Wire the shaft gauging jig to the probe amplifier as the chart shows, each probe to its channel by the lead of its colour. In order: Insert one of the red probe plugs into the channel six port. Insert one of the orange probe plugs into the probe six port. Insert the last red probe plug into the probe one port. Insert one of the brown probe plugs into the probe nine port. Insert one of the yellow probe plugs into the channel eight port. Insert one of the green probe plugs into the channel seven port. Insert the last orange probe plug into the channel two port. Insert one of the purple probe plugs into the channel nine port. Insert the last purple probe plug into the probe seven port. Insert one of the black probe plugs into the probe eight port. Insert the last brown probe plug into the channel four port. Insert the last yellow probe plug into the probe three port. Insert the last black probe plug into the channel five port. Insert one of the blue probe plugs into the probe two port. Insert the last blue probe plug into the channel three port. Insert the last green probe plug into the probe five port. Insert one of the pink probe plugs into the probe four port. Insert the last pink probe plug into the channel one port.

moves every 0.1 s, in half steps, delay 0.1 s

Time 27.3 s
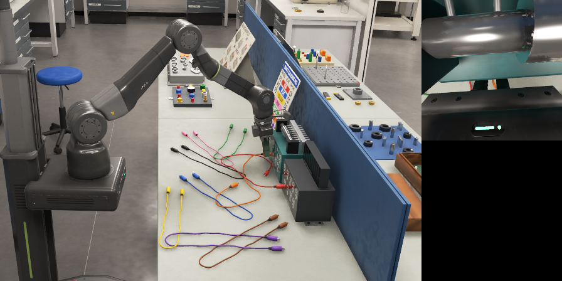C525 R566729712516599501509500400013e486614697

hold
R496496498
R493488500
R489476497
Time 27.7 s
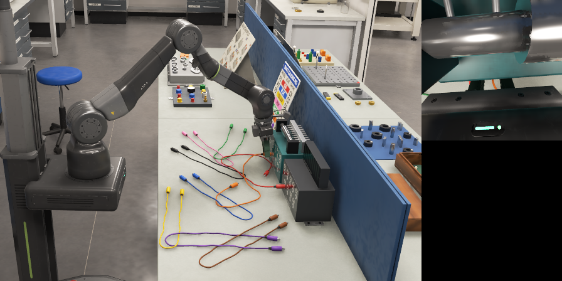C525 R566729712516599501509500400024e486614697

R483456484501494497503
R478436464501488490507
R473432437505478481500
R469444416507470472512
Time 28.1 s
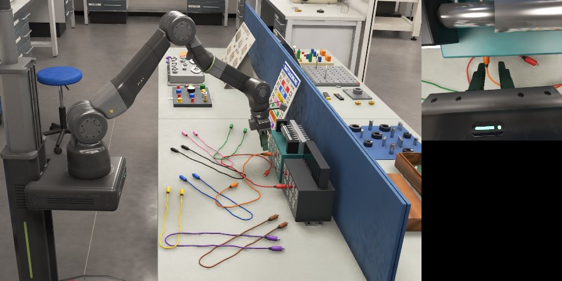C525 R563721709519598502513500401024e480606693

R465464402509464469500
R464482400511462468504
R475510414511466472500
R487534433510472478500
